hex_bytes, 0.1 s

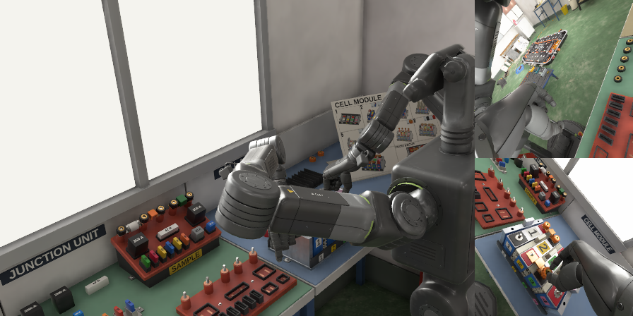R 229 730 1268, 2 100 0, -92 2 38, 0, tips 15 36 124, 16 58 125, 6 44 71, -10 40 65, -21 39 58. L 35 669 953, 0 100 0, -17 0 99, 20, tips 15 -22 124, 15 -71 126, 7 -43 74, -10 -40 66, -22 -39 59. Base. Camera 1724, -3 41 91, 100 8 0

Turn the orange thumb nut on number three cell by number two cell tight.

7FF7F27F97FB7FE629FCC80080080080080080080080780C8008008008008008007FD8027FF800800800CA0800800800800800800800800800800800800800800800800800800
